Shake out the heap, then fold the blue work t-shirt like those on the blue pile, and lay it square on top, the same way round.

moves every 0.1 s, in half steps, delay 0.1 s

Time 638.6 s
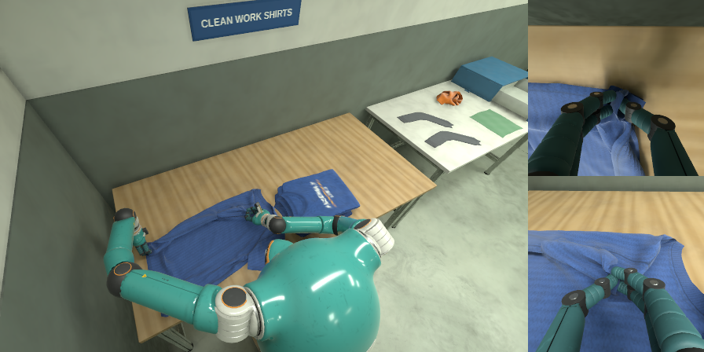C550 R493765415448559562577501564000t500494646i512502647m488506647e595746389 L380765365505599491454511588000t500509646i512493648m488490647e410684308

Lt500494499i500507499m500506499
Lt500497499m500507499
Li500505498m500508499
hold
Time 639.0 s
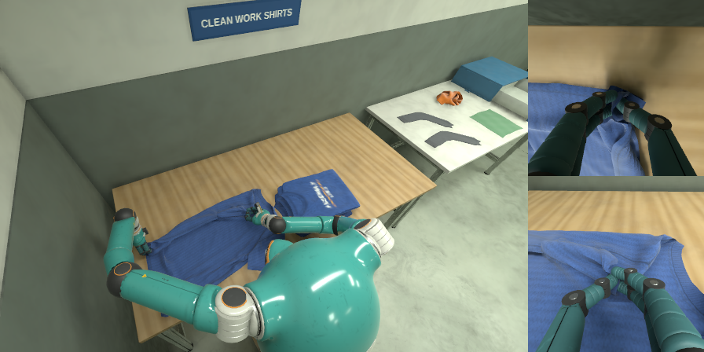C550 R493765415448559562577501564000t500494646i512502647m488506647e595746389 L380765365505599491454511588000t500509647i512495649m488493648e410684308

Lt500490496i500509496m500506497
Lt500479489i500517491m500514492
Lt500470482i500524486m500521487
Lt500469480i500526485m500523486
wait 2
R498492504 L498496502
R495484510 L498492502500500502500
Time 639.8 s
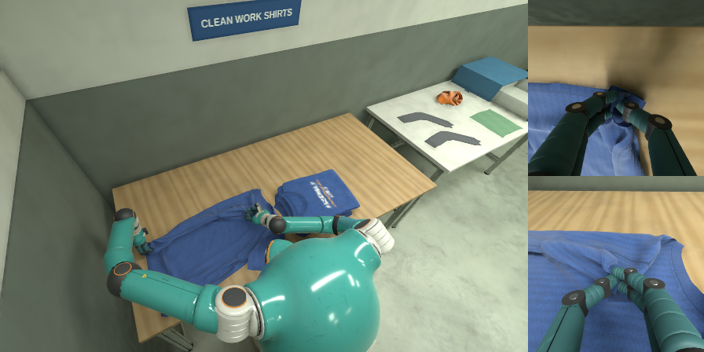C550 R493765415448559562577501564000t500494646i512502647m488506647e595746389 L380765365505599491454511588000t500507646i512496648m488495647e410684308

R489474521500500498500 L496486502502500502500
R488468527498500498500 L494482500504500502500m500522488
R484460531498498498500e480474529 L492480502504500502500
R482458535498498498500e478468533 L492480506504500504500
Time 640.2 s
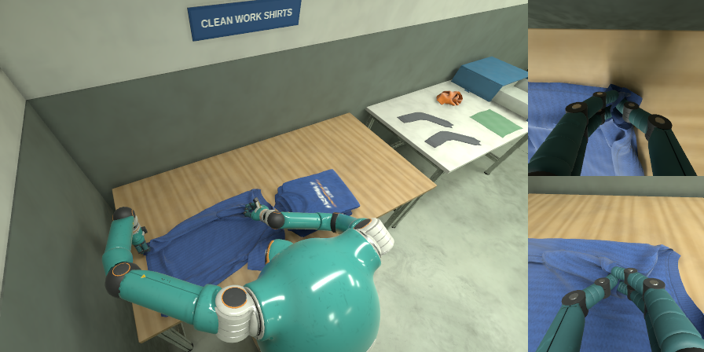C550 R490759420449560561577500564000t500494646i512502647m488506647e592742394 L379762365504600493454508589000t500507646i512496648m488495647e409682306

R481458541498498498500 L491478509504500504500
R481464541496498496500 L491480509506500502500
R479468541 L489482511506500502500
R479472541498498498500 L489484513504500504500
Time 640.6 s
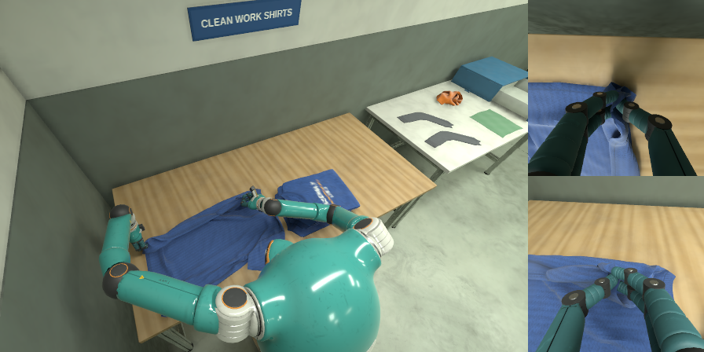C550 R486750428449563559576500565000t500495646i512502647m488506647e586736400 L377757367502600497454504589000t500507646i512496648m488495647e409680306

R479478541498498498500 L489486513504500504500
R477484544496498498500e479470523 L487488511506500502500
R475488544496496498500 L485490513506498504500
R475490548498496498500 L485490517506498504500
